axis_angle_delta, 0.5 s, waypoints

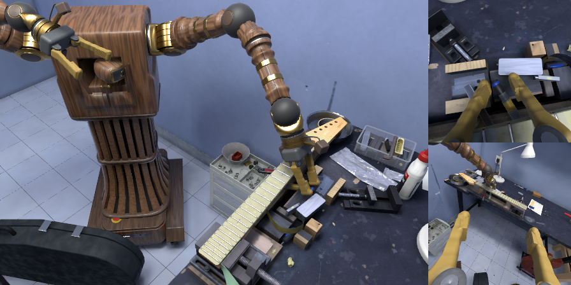R 387 53 325, 43 81 -41, 89 -45 6, 100. L 598 595 60, 46 33 -82, 73 -67 14, 34. Camera 1159 289 731, -74 7 -67, 8 100 1

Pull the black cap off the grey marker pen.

right rotation: 0.27 -0.88 -0.39 0.1
left position: -0.4 1.1 -0.9; rotation: -0.90 -0.36 0.23 7.4; gripper: 2.0
